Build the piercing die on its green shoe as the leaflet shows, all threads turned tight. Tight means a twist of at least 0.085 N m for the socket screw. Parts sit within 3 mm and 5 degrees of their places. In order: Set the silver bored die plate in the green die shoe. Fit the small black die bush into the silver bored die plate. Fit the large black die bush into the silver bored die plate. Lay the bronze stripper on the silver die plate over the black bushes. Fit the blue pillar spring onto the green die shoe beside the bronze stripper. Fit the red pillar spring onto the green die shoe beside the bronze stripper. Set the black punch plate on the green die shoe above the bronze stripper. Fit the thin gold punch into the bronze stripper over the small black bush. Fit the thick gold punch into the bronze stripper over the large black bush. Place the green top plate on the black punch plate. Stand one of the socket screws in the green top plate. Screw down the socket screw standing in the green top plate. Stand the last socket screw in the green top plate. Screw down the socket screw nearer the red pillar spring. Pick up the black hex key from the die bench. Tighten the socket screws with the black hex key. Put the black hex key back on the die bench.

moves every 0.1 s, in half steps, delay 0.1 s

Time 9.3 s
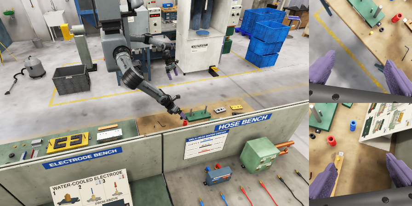C539 R548740503557581514557474422094e473628453 L544728623533590473440498420094e481661703

hold
R498490498 L493502509502496502500
R495474495 L483504522502490502500
R491452493 L467508542503482504500
R489432489 L450512562507474509500
R488414486 L440512577506468513500
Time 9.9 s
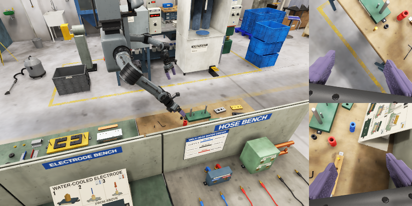C539 R546730501557581514556474422094e470617455 L537729632533592480451499413094e476661708

R484406484 L433514582506466513500e466468546
R482402484 L431516586506464513500e468448548
R482402484 L431514586504464513500e460458547
R484400484 L429514586502464512500e452464546
R484400484 L429514586502464512500e446474544
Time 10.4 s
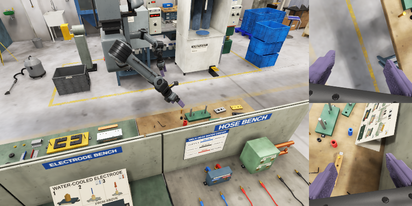C539 R541703496557581514556474422094e457589464 L518733655526596494483499401094e465651721

R484400484e415446538 L431514584502464512500e438488541
R484400484e397480517 L429516584500464512500
R484400484e393508505 L429516584501464510500
R484402484e401524500 L429514584501464510500
R484402484e414536495 L429514582499464510500
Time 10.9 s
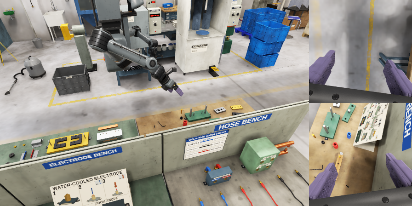C539 R536675492557581514556474422094e430585470 L499737678516599502518499402094e445649732

R486400484e431544491 L429514582499464508500
R486400484e449548486 L431514582499464508500
R486400482e466548482 L431514582497464508500
R488404484e485546478 L431514582497464506500
R488412486e503542474 L429514582497464506500
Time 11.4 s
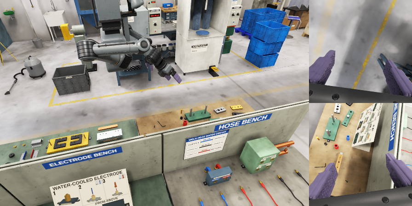C539 R532648487558580514556474422094e416597466 L479741701508600504551499414094e418645738

R491426489e513532475 L431512582497464506500
R495446493e519522480 L431514582498464504500
R497470496e516512488 L431514582498464504500
L429512582498464504500
L431512582498464502500
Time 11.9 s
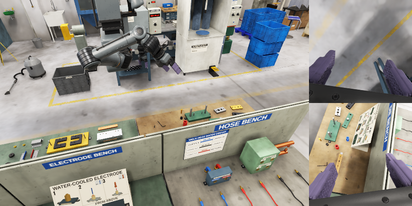C539 R530636485557581514556474422094e419602462 L460745723503600503577500437094e396639736

L431514582498464502500
L432514580498464502500
L432514580498464502500
L431514582498464502500
L433512582498464500500
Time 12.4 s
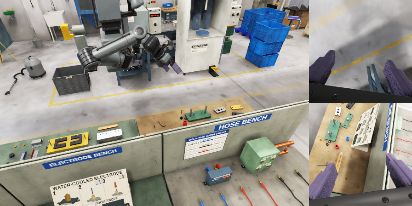C539 R530636485557581514557474422094e419602462 L441749746500600501594500467094e383634732

L431512582500464500500
L431512582500462500500
L434514580500464500500e492504497
L434514580500464500500e500508500
L432514580500464500500e506508503
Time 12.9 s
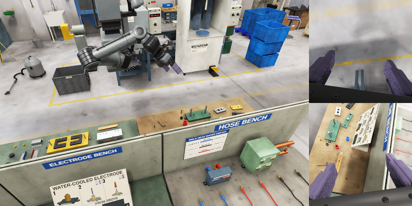C539 R530636485557581514557474422094e419602462 L422752768500600500600500502094e380634730

L431516582500464500500e513512508
L436522577500466502500
L443526571500466500500
L457528555502474500500
L472530533502484500500
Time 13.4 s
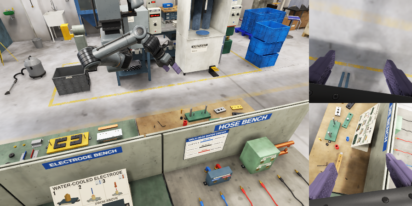C539 R530636485557581514557474422094e419602462 L406759788500600500595500532094e388639733

L490524513502492500500
hold
hold
L500500500500500500500
B501500496
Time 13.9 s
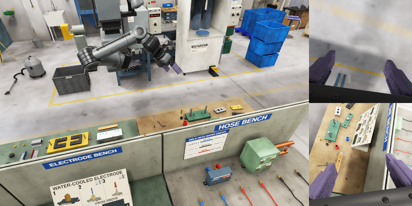C539 R530636485557581514557474422094e419602462 L404762790500600500593500536094e391640734

B502499485
B505498470
B507496456
B509495445
B510495436
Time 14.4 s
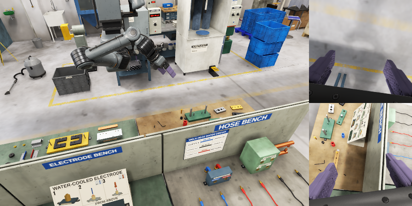C539 R519636471559581507546474415094e406602463 L433762789500600500597500523094e413640736

B511495431
B512494429
B512494429
B510495433
B509495441
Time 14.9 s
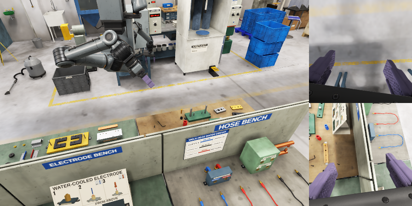C539 R490636448559581491522474406094e379602470 L492762778500600500600500497094e458640732

B508496451
B506497463
B503498477
B501500490
R500500500 B502501491
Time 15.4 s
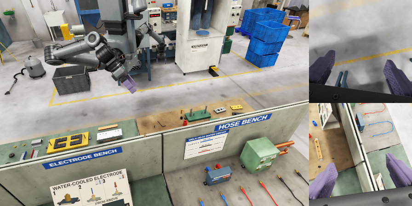C539 R475636440557581484510474404094e367602475 L517762767500600500599500485094e478640726

B504501480
B507500464
B509500450
B511501440
B512501433
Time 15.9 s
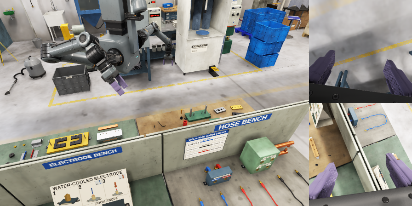C539 R457636435554581476496474404094e356602486 L547762752500600500595500470094e502640717

B513501429
B513500428
B513500431
B512501437
B510501446
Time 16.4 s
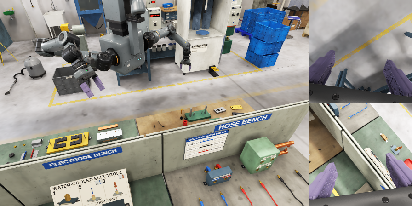C539 R424636432546580462471474408094e339602508 L593762714500600500584500446094e541640693

B507501457
B505500471
B503500485
B501500492
B502502486
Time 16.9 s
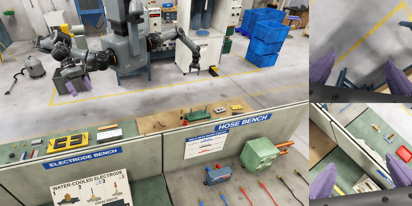C539 R411636434542581458462474411094e334602517 L608762697500600500578500438094e554640681

B504503471
B506505456
B508506445
B510506437
B511507431
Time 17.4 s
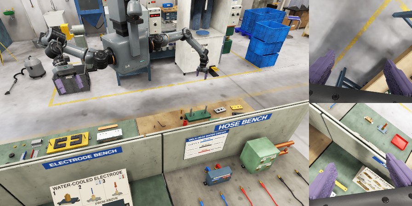C539 R390636441534581452447474419094e329602537 L630762667500600500567500426094e573640660

B511507428
B510507429
B510507432
B509506440
B507505450
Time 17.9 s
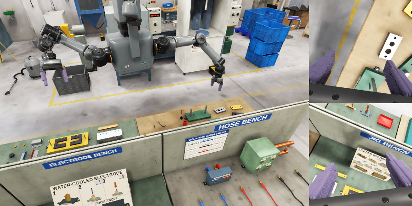C539 R363636459520580444428474436094e328602567 L653762615500600500545500411094e596640623

B505504462
B504502476
B502501491
hold
hold
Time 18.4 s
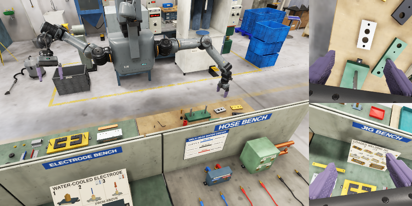C539 R355636466516581443423474442094e330602576 L657762598500600500538500407094e601640610

hold
hold
hold
hold
R500508500e500508500 L500508500e500508500
R500520500e500520500 L500520500e500520500
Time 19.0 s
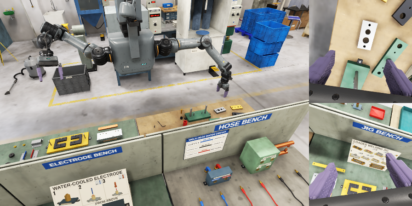C539 R355636465516581443423474442094e330603576 L657762598500600500538500408094e601641611

R500534500e500534500 L500534500e500534500
R500544500e500542500 L500546500e500542496
R500554500e498548502 L500554500e503548492
R500548500e498546502 L500548500e500544496
R500542500e500542500 L500540500e500540500
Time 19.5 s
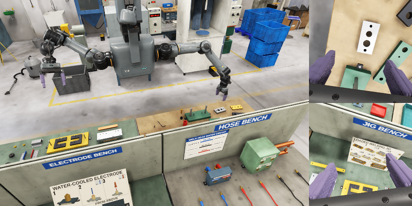C539 R355649465516581443423474442094e329614576 L657775598500600500538500407094e602652609

R500540500e500542500 L500540502e500540500
R500540500e500542500 L500540500e500542502
R500540500e500540500 L500540500e500542502
R500540500e500538500 L500540500e500540500
R500538500e500538500 L500538500e500538500
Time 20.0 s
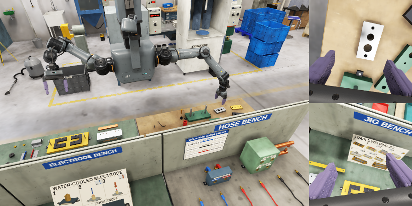C539 R355660465516581443423474442094e329625576 L657786598500600500538500407094e601663609

R500536500e500538500 L500538500e500538500
R500532500e502536500 L500532500e500536504
R500522500e502528498 L500520500e497528510
hold
L500502500
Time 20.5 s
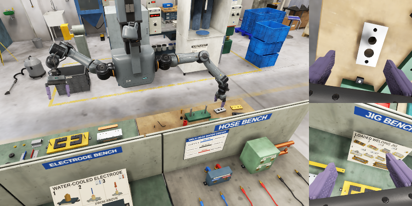C539 R355667466516581443423474442094e330633576 L657792599500600500538500407094e601671611

hold
hold
hold
L504512497500500500486
L511524489500502500500
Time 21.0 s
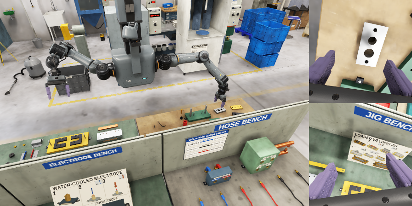C539 R355667466516581443423474442094e330633576 L657794598500600500538500408094e601672609

L516538484
L518546482500502500500
L516540484
L511530489500502498500
L507516495
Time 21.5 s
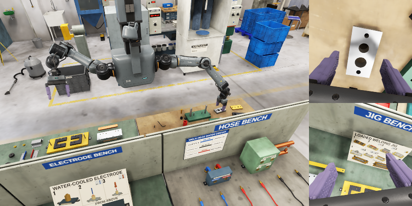C539 R355667465516581443423474442094e330633576 L661804594500600500536500407080e604680597

hold
L502500500500500500500
hold
hold
L500510500
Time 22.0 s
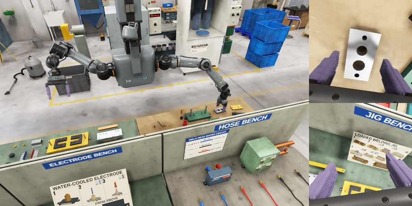C539 R355667465516581443423474442094e330633576 L662804594500600500536500407080e604681596

L502518502
L500524502
L500526500
L500522500
L500516500
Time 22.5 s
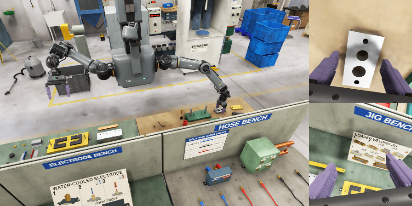C539 R355667465516581443423474442094e330633576 L662810594500600500536500407080e603687593

hold
L500502500
hold
L500500500500500500460
L500500500500500500460
L500500500500500500460
hold
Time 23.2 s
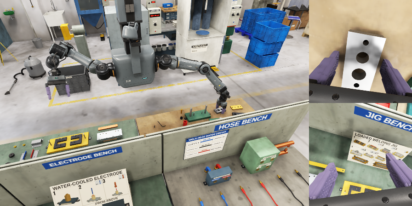C539 R355667465516581443423474442094e330633576 L662811594500600500536500407072e603688593

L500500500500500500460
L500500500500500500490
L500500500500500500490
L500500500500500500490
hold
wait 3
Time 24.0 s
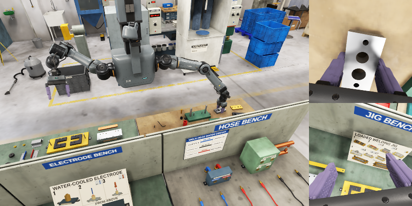C539 R355667465516581443423474442094e330633576 L662811594500600500536500407056e603688593

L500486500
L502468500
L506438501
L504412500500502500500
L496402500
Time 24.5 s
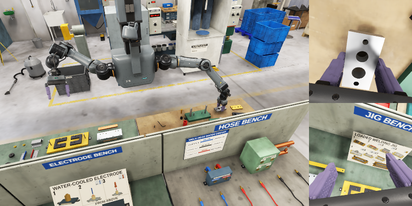C539 R355667465516581443423474442094e330633576 L662799594501600500535500406057e603677600

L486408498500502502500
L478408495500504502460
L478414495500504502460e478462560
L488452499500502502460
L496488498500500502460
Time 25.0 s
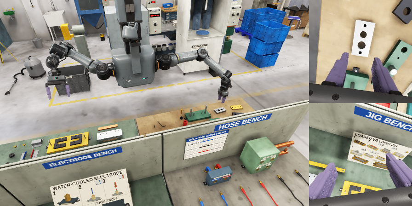C539 R355667466516581443423474442094e329633576 L658778594501600500533500406046e599667617

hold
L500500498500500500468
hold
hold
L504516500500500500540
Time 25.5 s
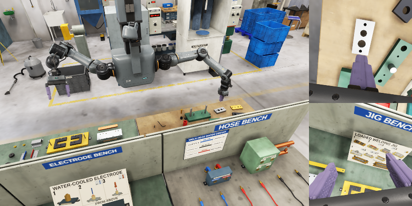C539 R355667465516581443423474442094e329633576 L658778593500600500533500406000e599667616

L508534501500498500540
L512556501500498500540
L514566502500498500540
L512558500500498500540
L510542499500498498540
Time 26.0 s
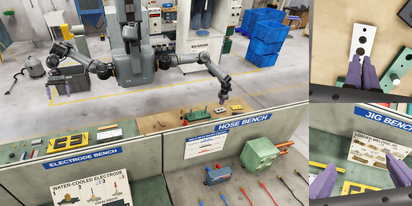C539 R355667465516581443423474442094e329633576 L661792593499600500535500406022e603673605

L506522501500500498540
L502506502500500500540
L502500502500500500529
hold
hold
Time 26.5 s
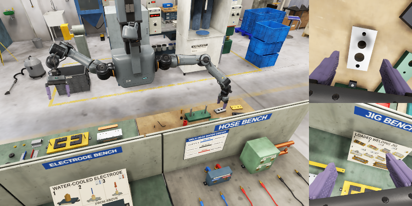C539 R355667465516581443423474442094e329633576 L662795594500600500535500406080e603675603

R500504500 L498502500
R500516500e500516500 L500516500e500516500
R500532500e500534500 L500532500e500532500
R500540500e500542500 L500540500e500540500
R500536500e502538500 L500536500e500538502
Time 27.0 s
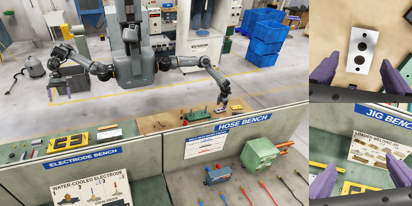C539 R355673465516581443423474442094e329639576 L662801594500600500535500406080e603681603

R500524500e502526500 L500524500e500526502
hold
hold
hold
hold
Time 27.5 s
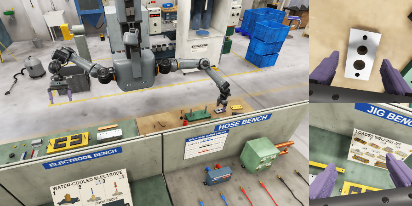C539 R355676465516581443423474442094e329642576 L662804594500600500535500406080e603684603

hold
L500510500
L500520500
L500526500
L500526498
L500522500
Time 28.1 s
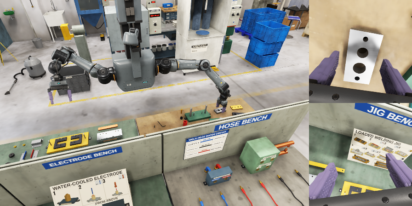C539 R355676465516581443423474442094e329642576 L662808594500600500535500406080e604687599

L500516500
L500508500
L500502500
hold
L500500500500500500460
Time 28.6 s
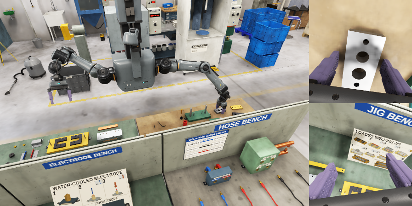C539 R355676465516581443423474442094e329642576 L662811594500600500535500406080e604688598

L500500500500500500460
L500500500500500500460
L500500500500500500460
L500500500500500500460
L500500500500500500490
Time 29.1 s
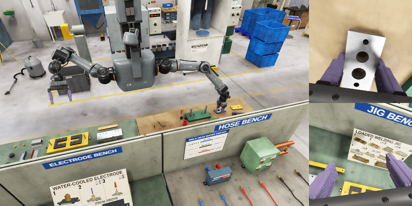C539 R355676465516581443423474442094e329642576 L662811594500600500535500406056e604688598

L500500500500500500490
L500500500500500500490
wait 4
L500486500
L500468500
L504440502500500498500
L504414502
R502502500 L496400500500502500500
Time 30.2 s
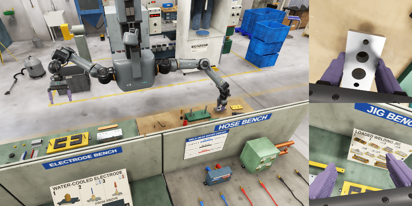C539 R355676465516581443423474442094e329642576 L661800594501600500535500406056e602682606

L490396497
L484398496500502502500
L479398493
L469402492500502502500
L459408491
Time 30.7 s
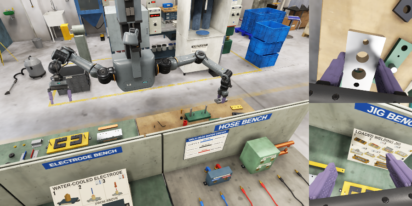C539 R355676465516581443423474442094e329642576 L655773593500600501533501406056e596674623

L443418489498502500500e468454548
L429428487498504500500e464436544
L417448484e463436538
L408466480500502500500e463454536
L402484480
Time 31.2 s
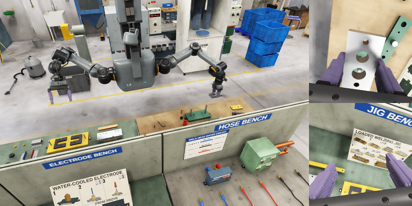C539 R355676465516581443423474442094e329642576 L635757589501600500530500405056e586660636

L402498480500502502500
L404514480500502502500
L407528482
L417546484498502500500e493510509
L431562485498504500500e506520497
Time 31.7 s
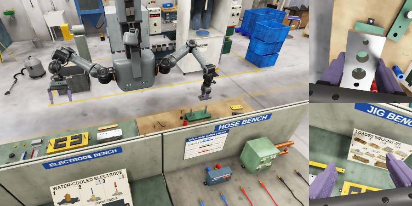C539 R355676465516581443423474442094e329642576 L610764584501600500529500404056e581659641

L447574489e518524484
L461582493500502502500e527526475
L476582497e532528466
L488574499500502500500e531528466
L496556500
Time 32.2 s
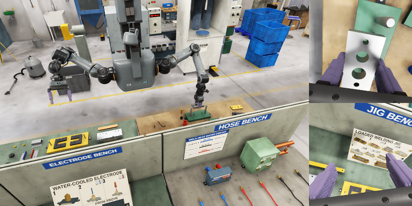C539 R355676465516581443423474442094e329642576 L600788582500600500527500404056e588666634

L500536500
L500514500
hold
L502494500
hold
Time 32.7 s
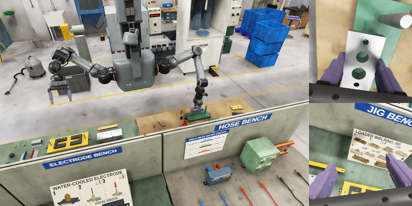C539 R355676465516581443423474442094e329642576 L600793582500600500526500404056e590668631

hold
hold
L503496488500502500500
L507496477
L510498469
L512502471
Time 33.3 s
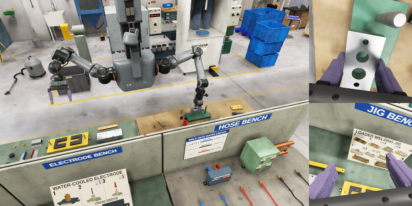C539 R355676465516581443423474442094e329642576 L600793579500600500526500403056e593670628

L508504481
L503502490
L502502498
L502502500
L502502500
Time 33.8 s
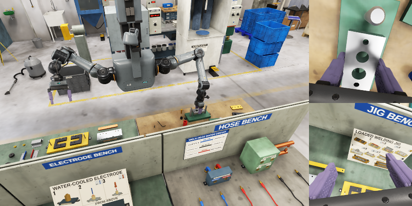C539 R355676465516581443423474442094e329642576 L602796575500600500526500403056e595671625

L500502500
L500500500
hold
hold
L502506500
